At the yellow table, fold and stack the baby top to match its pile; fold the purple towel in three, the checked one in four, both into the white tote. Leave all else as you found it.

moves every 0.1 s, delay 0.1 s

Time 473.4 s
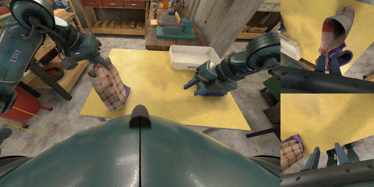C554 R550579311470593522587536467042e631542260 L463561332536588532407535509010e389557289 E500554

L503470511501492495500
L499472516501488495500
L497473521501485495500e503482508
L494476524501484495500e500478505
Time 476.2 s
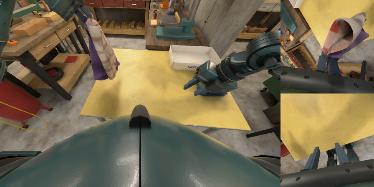C554 R550579311470593522587536467042e631542260 L453536360516580557429550450008e395541298 E500554

hold
hold
hold
hold
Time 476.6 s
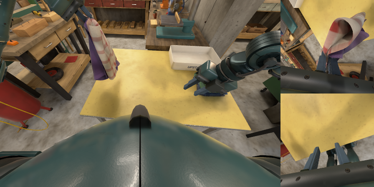C554 R550579311470593522587536467042e631542260 L453536360516580557429550450008e395541298 E500554

hold
hold
hold
hold
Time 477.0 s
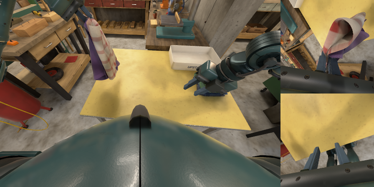C554 R550579311470593522587536467042e631542260 L453536360516580557429550450008e395541298 E500554

hold
hold
hold
hold
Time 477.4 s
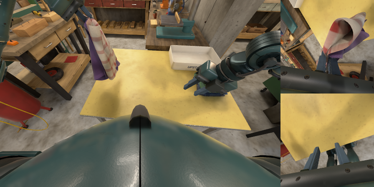C554 R550579311470593522587536467042e631542260 L453536360516580557429550450008e395541298 E500554

hold
hold
hold
hold
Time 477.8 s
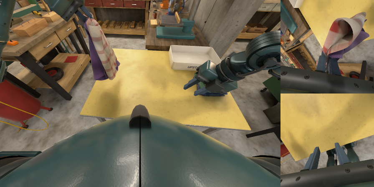C554 R550579311470593522587536467042e631542260 L453536360516580557429550450008e395541298 E500554

hold
hold
hold
hold
hold
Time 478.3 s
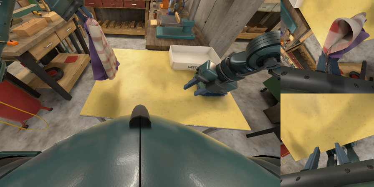C554 R550579311470593522587536467042e631542260 L453536360516580557429550450008e395541298 E500554

hold
hold
hold
hold
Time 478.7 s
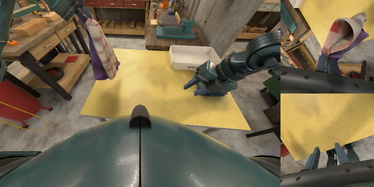C554 R550579311470593522587536467042e631542260 L453536360516580557429550450008e395541298 E500554

hold
hold
hold
hold
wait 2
